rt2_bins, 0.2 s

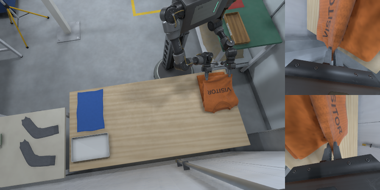R 442 -7 136, 69 -24 -68, 65 -20 73, 8. L 507 195 135, 69 -23 -69, -65 21 -73, 7. Base. Camera 797 -756 1590, -31 10 -95, 43 90 -5

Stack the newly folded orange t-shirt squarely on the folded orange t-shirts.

0 116 131 117 128 128 128 244 116 131 117 128 128 128 246 128 128 128
